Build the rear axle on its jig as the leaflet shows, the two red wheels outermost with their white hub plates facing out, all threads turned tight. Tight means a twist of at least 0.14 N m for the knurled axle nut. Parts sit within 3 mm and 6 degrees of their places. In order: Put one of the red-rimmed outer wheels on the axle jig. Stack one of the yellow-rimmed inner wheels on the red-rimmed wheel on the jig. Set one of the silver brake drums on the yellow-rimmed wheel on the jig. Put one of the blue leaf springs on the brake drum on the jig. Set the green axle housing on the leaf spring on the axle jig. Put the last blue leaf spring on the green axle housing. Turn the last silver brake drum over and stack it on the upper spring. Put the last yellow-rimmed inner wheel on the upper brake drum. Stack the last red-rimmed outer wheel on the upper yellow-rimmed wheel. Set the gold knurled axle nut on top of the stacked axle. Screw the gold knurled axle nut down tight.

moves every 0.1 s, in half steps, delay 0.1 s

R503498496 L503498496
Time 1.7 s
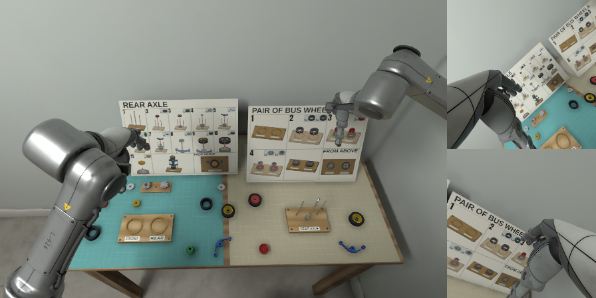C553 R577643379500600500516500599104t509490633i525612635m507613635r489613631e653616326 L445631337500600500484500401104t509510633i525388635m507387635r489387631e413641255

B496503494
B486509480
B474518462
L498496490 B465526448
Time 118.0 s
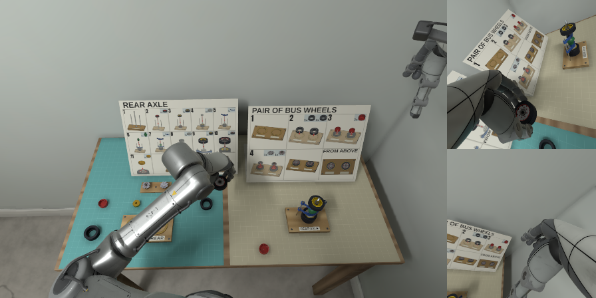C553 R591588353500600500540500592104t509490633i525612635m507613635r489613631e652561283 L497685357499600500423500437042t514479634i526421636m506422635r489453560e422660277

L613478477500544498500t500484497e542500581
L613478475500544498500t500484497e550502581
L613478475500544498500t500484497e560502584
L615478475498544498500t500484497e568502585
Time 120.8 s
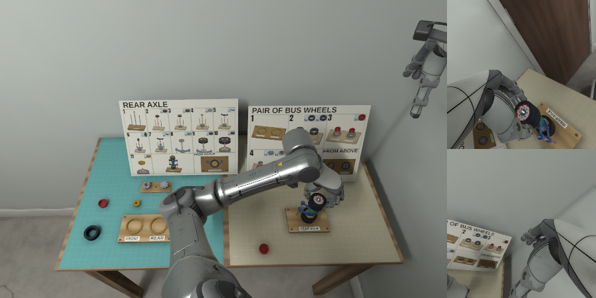C553 R591588353500600500540500592104t509490633i525612635m507613635r489613631e652561283 L570688343500600500405500530042t514480634i526421635m507421635r489453560e470663321

hold
Li500499500m500499500
Lt500501500i500499500m500499500
Lt500502500i500497500m500497500
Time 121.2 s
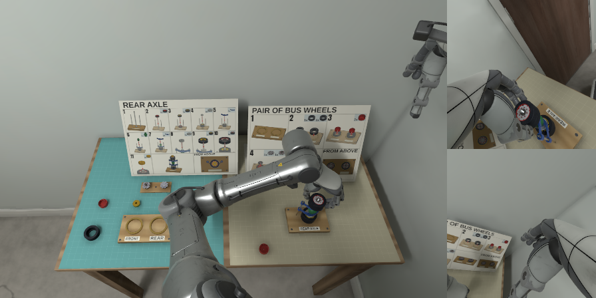C553 R591588353500600500540500592104t509490633i525612635m507613635r489613631e652561283 L570688343500600500405500530046t513481634i526420635m507420635r489453560e470663321

Lt499506500i500493500m500493500r500501503
Lt499505500r500501506
Lt500503500r500501506
L500496498r500501506
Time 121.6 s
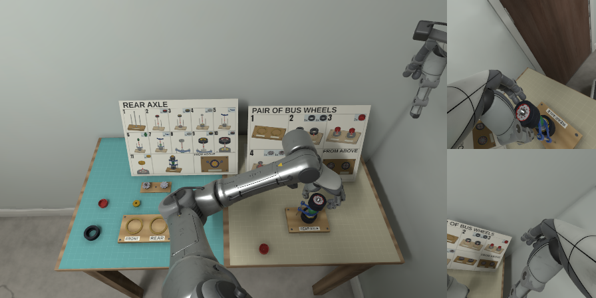C553 R591588353500600500540500592104t509490633i525612635m507613635r489613631e652561283 L570688343500600500405500530057t513486634i526413635m507413636r489454565e470663321

L500482498r500502505
L498464498r500502504
L490448497
L476446498t500498500i499502500m499502500
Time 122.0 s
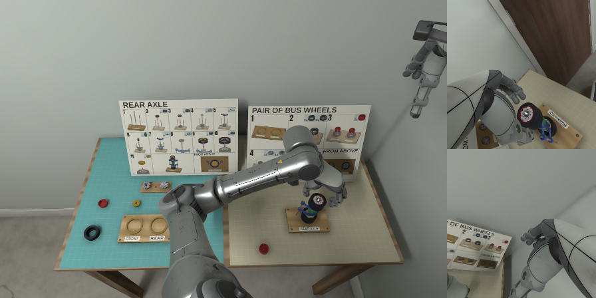C553 R591588353500600500540500592104t509490633i525612635m507613635r489613631e652561283 L570683343500600500404500530058t512487634i526413635m507413635r489456571e470662323

L449464502t501494500i499505500m499506500
L424488507t501491500i500509500m500509500e440490483
L401506509t501495500i500505500m500505500e422494468
L391514510t501496500i500505500m500505500
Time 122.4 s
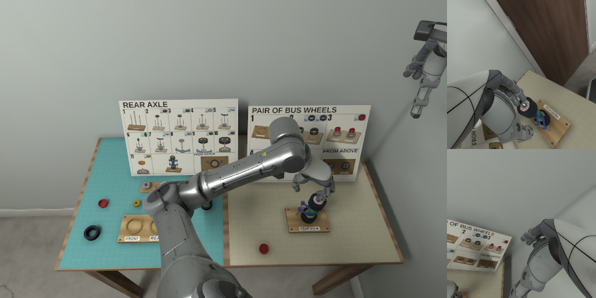C553 R592588353500600500540500592104t509490633i525612635m507613635r489613631e652561283 L557677344500600500405500530045t514480634i526419635m507419636r489457571e462658322

L389516509t501497500i500503500
L391516510t501496500
L391516510i500502500m500502500
L389516509t500492499i500505499m500505499r500500498e429476451
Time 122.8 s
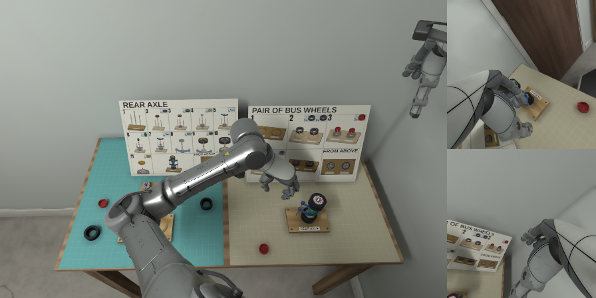C553 R591588353500600500540500592104t509490633i525612635m507613635r489613631e652561283 L534681346501600500405500530037t514476634i526423635m507423635r489457571e442654313

L389516509t500499500i500501500m500501500r500500501
L389516509t500501500i500499500m500499500r500500501
L389516511
L389516511
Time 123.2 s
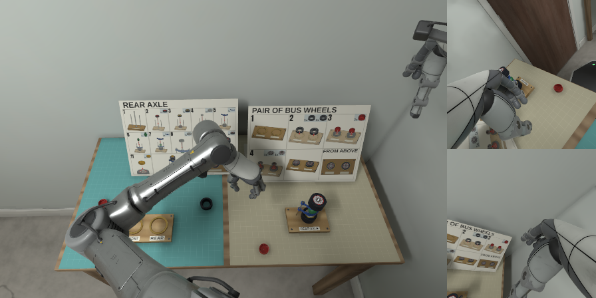C553 R591588353500600500540500592104t509490633i525612635m507613635r489613631e652561283 L510684349501600500405501530034t515474634i526424635m507424635r489457571e427648301

L389516509
L389516509e466478460
L389516509e473482466
L389516509
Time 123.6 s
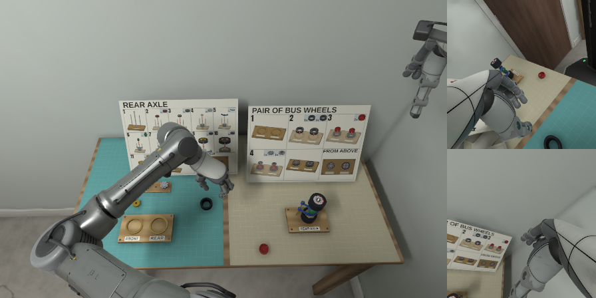C553 R591588353500600500540500592104t509490633i525612635m507613635r489613631e652561283 L486688352501600500405501530036t514475634i526423635m507423635r489457572e417642291

L389516509
L389516509
L389516509
L389518509
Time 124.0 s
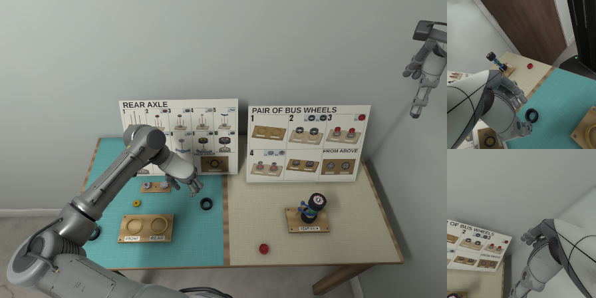C553 R591588353500600500540500592104t509490633i525612635m507613635r489613631e652561283 L463692354501600500405501530036t514475634i526423635m507423635r489457572e411638284

L391522510
L393528510
L394534508
L398540509
